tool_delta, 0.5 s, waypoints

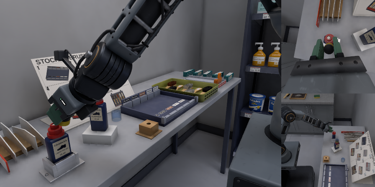R -198 178 428, -71 63 33, 42 0 91, 29. Base. Camera 346, -1 30 95, 100 4 0

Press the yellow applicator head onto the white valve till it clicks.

R502501507500500500490 B500500500
